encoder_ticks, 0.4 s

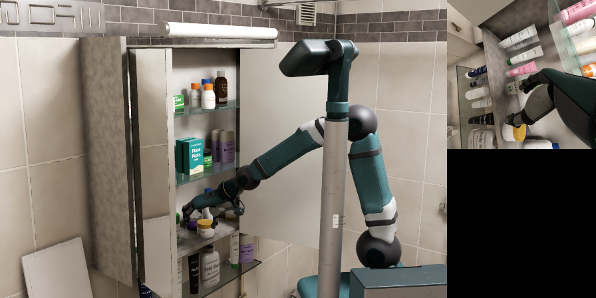R joints -58 6 121 0 -31, 354 456 84, 43 11 -89, 13 97 19, 67, tips 15 7 125, 21 88 126, 4 90 125. Torso joints 911. Camera -1052 516 623, 97 -9 -21, -9 -100 0
1392,2116,3422,2050,1698,67,15,7,125,21,88,126,4,90,125,911

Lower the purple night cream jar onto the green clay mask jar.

1475,2178,3369,1973,1511,74,15,2,124,21,91,125,4,91,125,911
